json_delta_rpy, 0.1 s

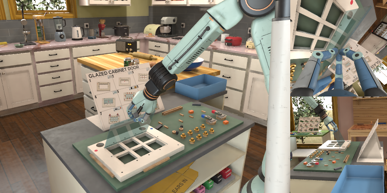R 470 195 167, 59 3 -80, 80 0 59, 0, tips 0 -10 146, 5 5 146, -5 5 146. Base. Camera -227 728 586, 71 -60 -35, -64 -77 0

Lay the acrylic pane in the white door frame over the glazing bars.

{"arm": {"position": {"x": 0.8, "y": -0.3, "z": -0.4}, "grip": 0.08}}
